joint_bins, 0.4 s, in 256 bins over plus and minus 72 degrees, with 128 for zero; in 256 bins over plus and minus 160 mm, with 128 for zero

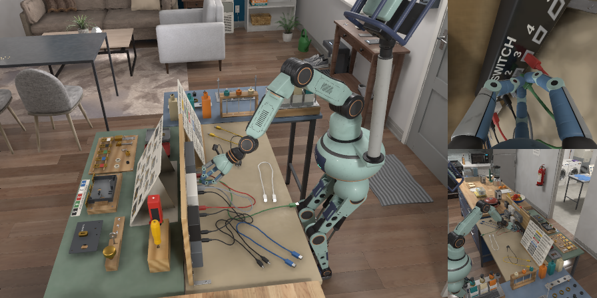R joints -23 42 96 51 -23 145, 670 214 941, 78 2 -62, -62 3 -78, 5, tips 0 -3 144, 12 5 146, -13 6 146. Torso joints 293. Base. Camera 707 1479 1965, -8 -82 -57, -99 11 -2

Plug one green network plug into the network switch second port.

128 129 126 129 129 126 0 128 129 128 125 127 126 130 127 126 128 128 128 128
